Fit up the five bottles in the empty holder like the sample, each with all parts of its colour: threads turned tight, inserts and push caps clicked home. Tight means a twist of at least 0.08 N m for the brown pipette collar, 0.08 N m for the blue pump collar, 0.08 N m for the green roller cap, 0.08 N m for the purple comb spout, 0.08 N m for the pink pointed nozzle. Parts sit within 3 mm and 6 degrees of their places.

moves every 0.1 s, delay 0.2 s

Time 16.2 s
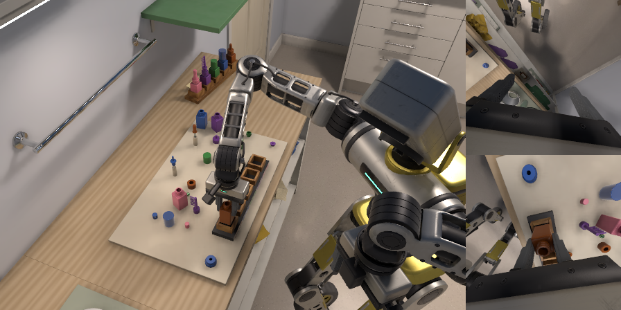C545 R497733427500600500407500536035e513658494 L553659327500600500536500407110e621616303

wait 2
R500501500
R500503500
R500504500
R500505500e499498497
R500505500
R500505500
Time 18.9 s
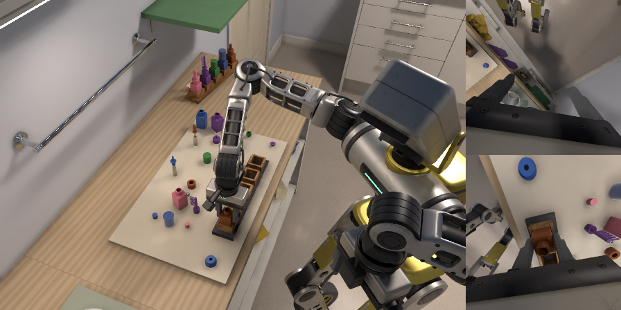C545 R498740427500600500407501536049e512660493 L553659327500600500536500407110e621616303

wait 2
R500494500
R500486500
R500477500
R499472503501500500503
R496476516501504500500
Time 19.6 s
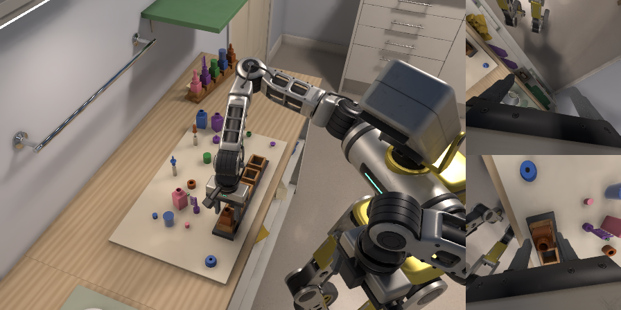C545 R498736427500600500407500536049e513659494 L553659327500600500536500407110e621616303

R493484530500508500500
R491491543500513500500
R489497552500517500500
R488499555500519500500
R488500555500520500500
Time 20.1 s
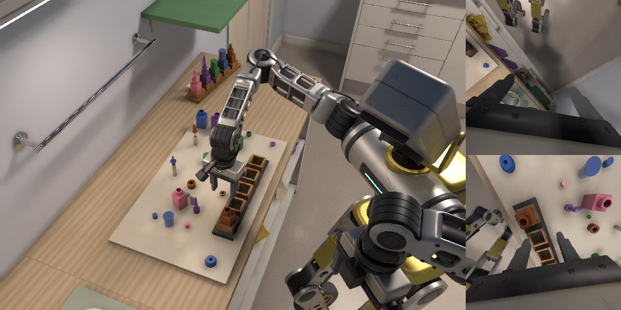C545 R494726442500600500414500550052e521658505 L553659327500600500536500407110e621616303

R488500554501519500500
R488500554501519500500
R488500554501519500500
R488500555501519500500
R488500555500519500500
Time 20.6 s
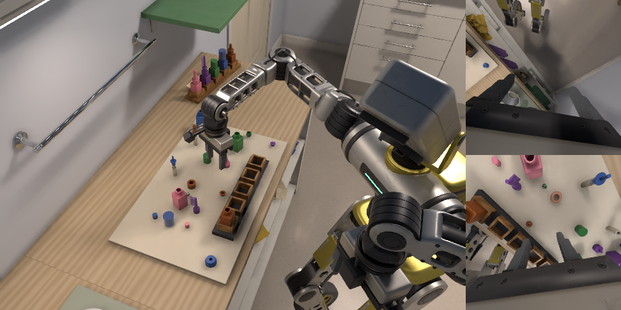C545 R487726473500600500438500579052e538666521 L553659326500600500536500407110e621616303

R488500554500519500500
R488500554501519500500
R488500554501519500500
R488500554501519501500
R488500555501519501500
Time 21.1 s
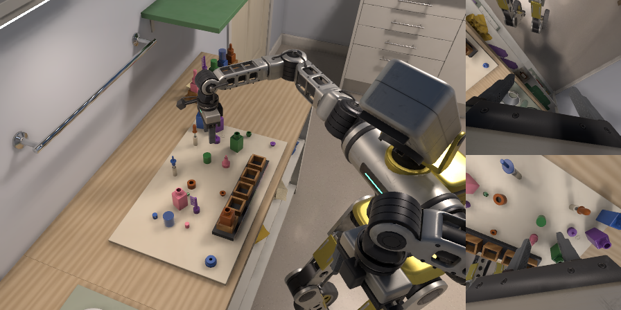C545 R480726503501600500471501596052e548671526 L553659327500600500536500407110e621616303

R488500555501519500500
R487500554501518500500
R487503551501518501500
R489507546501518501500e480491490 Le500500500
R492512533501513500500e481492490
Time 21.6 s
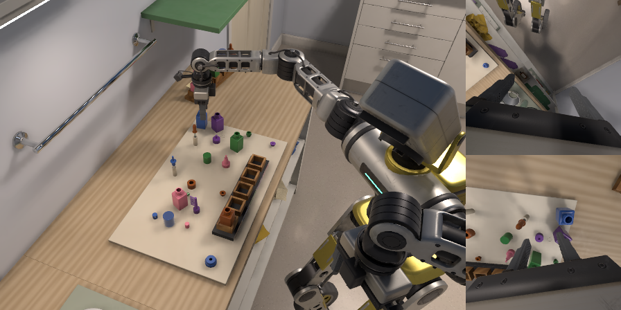C545 R474726534500600500507500600052e546670526 L553659327500600500536500407110e621616303

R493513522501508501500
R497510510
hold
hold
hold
